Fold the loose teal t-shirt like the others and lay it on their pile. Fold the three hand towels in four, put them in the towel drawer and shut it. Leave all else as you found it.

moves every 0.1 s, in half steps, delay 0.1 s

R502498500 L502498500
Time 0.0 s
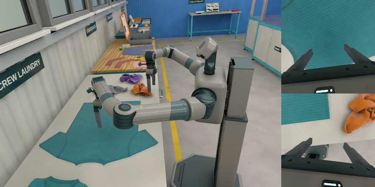C526 R510672617500600500529500596128e557618686 L430678518500600500530500595128e473622445

R507482510502498502500 L511480489498498502500
R514456523508498503500 L524450476494496506500
R521430537512496503500 L537420461493492511500
R525416542514494505500e534438503 L545404455491492511500
R525412546514494505500e544428503 L547400452491490511500e528432470
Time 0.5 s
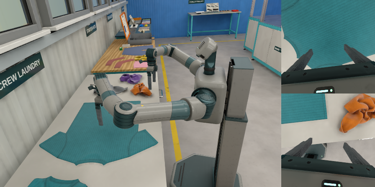C526 R512663622498600505528496596128e560613687 L435668513496600497526504596128e476617441

R526410548514494505500e552418500 L545400453489490511500e534416471
R524412550514494505500e558414498 L547400452489490511500e542402471
R524410548514494505500e562410493 L547400452489490511500e548398472
R526410548514494505500e565410489 L546400450491490511500e552400474
R526410548514494505500e567414487 L546400450491490511500e559400478
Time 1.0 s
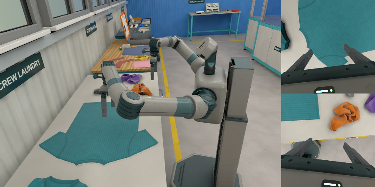C526 R516646632494599514524487596128e573595687 L443648504488599489519513597128e485598434

R526410548514494505500e569418483 L549398452491490511500e563400481
R526410548516494505500e569422479 L549398452489490511500e571394485
R526412548516494505500e568428477 L549398452489490511500e575400488
R525410546514496505500e559442482 L546398450489490511500e579404490
R523410546514496505500e557450482 L546400450489490511500e571422489
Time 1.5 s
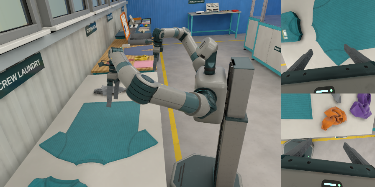C526 R521628642490597524520478596128e587580683 L452628494481596481511521597128e499578430

R523410546514494505500e553454482 L546400450489490511500e561438489
R524412548516494505500e549462484 L546400450489490511500e553452490
R524410548516494505500 L546400450489490511500e549460490
R526410548516494505500 L547398452489492511500e549462490
R525410546516494505500 L549398452491492511500e550462492
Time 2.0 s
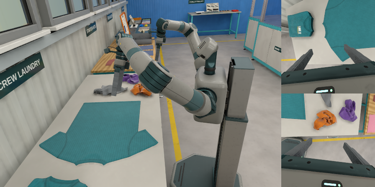C526 R526610651486593533517469594128e597573681 L461608484475593473503528596128e511567427

R525410546514494505500e531480490 L549398452489490511500e560454496
R525410546514496505500e539472483 L548398450489490511500e576442500
R525410546514496505500e548464474 L548398450489490513500e591434505
R525410546516496505500e552460470 L548398450489490513500e601432511
R521426539514496505500e542468475 L539418461493492511500e585446510
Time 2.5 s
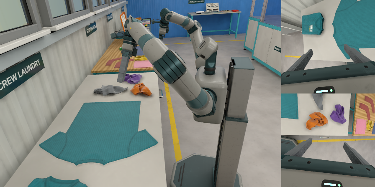C526 R530592661482589541515461591128e606567677 L471588475469589465494535594128e527556426

R514454523 L526448474
hold
L502494496498498500500
hold
hold
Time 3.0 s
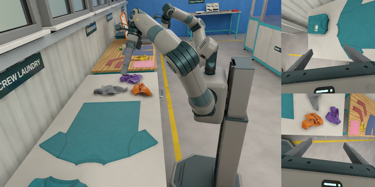C526 R531587664480587544514458590128e609565675 L473582472468587462491537593128e534552427

hold
hold
R504496498 L504498498
R504496498 L504498498
R506496498
hold
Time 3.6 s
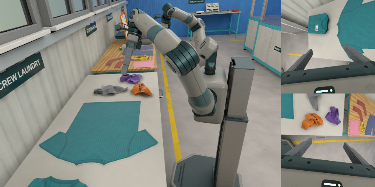C526 R532586664480587545514458589128e609565675 L474581471468587462491537592128e534552427

hold
hold
hold
B502499502
B511497509
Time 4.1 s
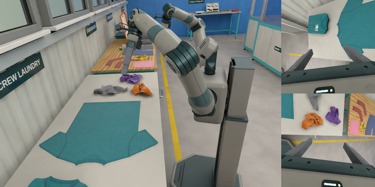C526 R532586664480587545514458589128e609565675 L474581471468587462490537592128e534552427

B524494520
B537491532
B547488541
L494502502 B554487546
B556487547
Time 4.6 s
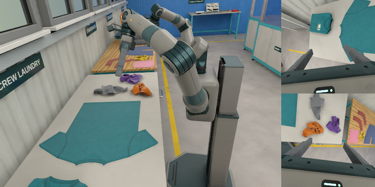C526 R499586664475587542503458591128e574565685 L464581466473587458479537591128e529552429

B554488546
B547489540
B536491532
B522494520
B509498509
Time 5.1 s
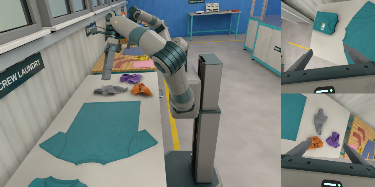C526 R462587660470587538491458590128e535565690 L453582459479587455468537587128e524552431

hold
hold
hold
hold
hold
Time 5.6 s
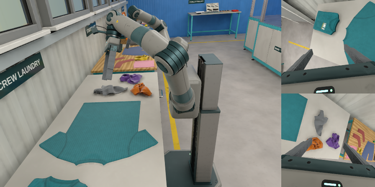C526 R462586659469587538491458590128e534565689 L455581458479587455468537587128e524552431

hold
hold
hold
hold
hold
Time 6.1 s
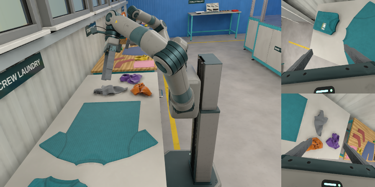C526 R462586659469587538491458590128e534565690 L455581458479587455468537587128e524552431

R485516493498500502497 L482516507502502502497
R471532486496500502500 L465534515504504502493
R458546479494502502494 L447550520504506504500
R452552477494502502493 L439556521504506504497
R450556476492502505500 L437558523506506504500
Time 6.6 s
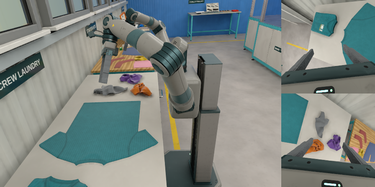C526 R456593657469588536492460591118e530566690 L447588461477587457469535588118e519553430

R452556475492500505496 L439560523506508504496e458514503
R452558475492500505500 L438560525506508504500
R448558476492500505496e468512498 L436562525506508506496e448524500
R446560474490500505500 L432564525506508506500e442530498
R442562472490500505496 L428568525506508506496
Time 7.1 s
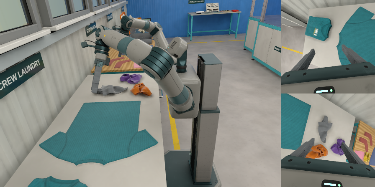C526 R445605652467589532494464593110e523569690 L434600466473588462473531591110e509557431

R442564470490502505500 L426568528506508506500
R440568470490502507495 L426570530508508505495
R440570470490502507500 L424572530508510505500
R438570471490500507495 L422574530508510505495e443530510
R436572469490500505500 L418576530508510505500e443530514
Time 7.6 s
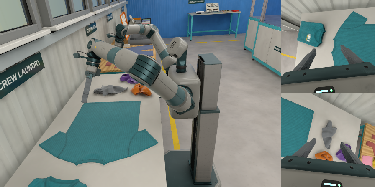C526 R433619646464589527497470595096e514573689 L418615472468589468477525594096e498563432

R434572469490500505495 L416578530508510505495
R432576469490502507500e447520484 L416580530508510505500
R429576467490502507496 L414580532508510505496
R431576467490502507500 L414580532509510507500
R431576467490500507495 L412580533509510507495
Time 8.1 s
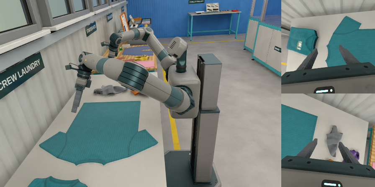C526 R418634640461590522499476597087e504577686 L401631478464590475483520597087e486570435

R431578467488500507500 L412582533509510507500e438546525
R431578467488500507495 L412582533509510507495
R432576469488502507500e444532478 L414580532508510505500
R432574469490502507495 L416578532506510506495
R434574469490502507500 L416578530506508506500
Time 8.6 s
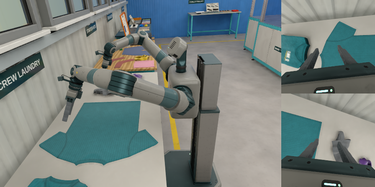C526 R404650634458589516501483599072e493584683 L383648485460590483489514598072e474580440

R434572469490500507496 L418576530509508507496
R436570469490500505500 L418574530509508507500e444558532
R438568471490500505496 L422572530509508507496e448556534
R440566470490500507500 L424570530507508508500e449556538
R442564472490502507496 L426568528506508506496e451560538
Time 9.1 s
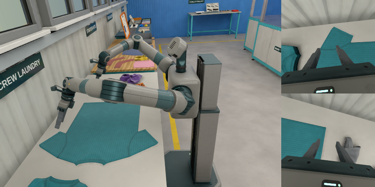C526 R390665628456589510502489599064e482592678 L366664491456589490494508599064e463591446

R444562474492502507500 L428564527506508506500e453562538
R446562474492502505497 L430562525506508506497e455562539
R446560474492500505500 L434562525506508506500e457562541
R448558474492500505496 L436560525506508506496
R450554476492500507500 L438558525506508506500
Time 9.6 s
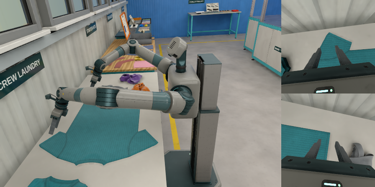C526 R379678622453588506503495600053e474600673 L351677497453588496499504600053e454602454

R452554475492502507497 L437556523506508506497
R452552477492502507500e464542471 L439556523504506506500
R454550479e466538468 L443552520504506506500
R467536484496500502500e474528474 L461538515
hold
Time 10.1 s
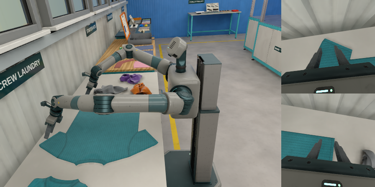C526 R369689618451587503504499600050e467607667 L339689501451587501504501600050e448614462

R496502496498500502500 L494504502
hold
hold
hold
R502500500
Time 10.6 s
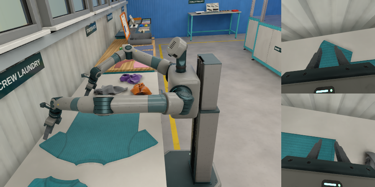C526 R368689618450587502504500600050e467607667 L338689501450587502504500600050e448615463

hold
R500500500 L500496500
hold
hold
hold
hold
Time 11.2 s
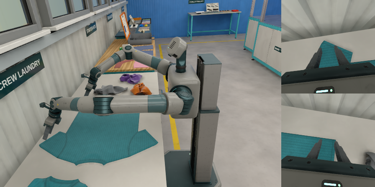C526 R368689618450587502504500600050e467608667 L338689502450587502504500600050e447616463

R496508500 L496510502
R488522503 L488524503
R480542503 L477544508
R474552504 L469554508
R474552504 L469552508
R478542504 L475544508502500502500
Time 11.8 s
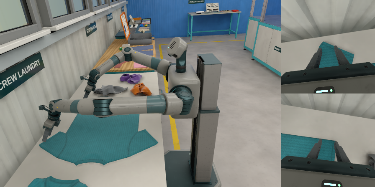C526 R364696618450587502504500600050e464613665 L334696503451587502504500600050e445624470

R488526503 L486528503
R496512500
hold
hold
L504498500
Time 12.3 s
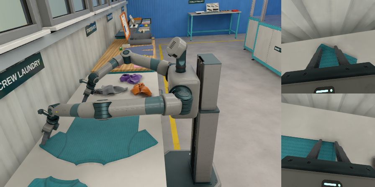C526 R362701619450587502504500600050e463616664 L331701503450587503504499600050e444628472

hold
L504500500
R502500498 L504500500
R502502498 L504504500
L504504500
R502500500500500500493 L502506500500500500490
R502498498 L502506500500500500490
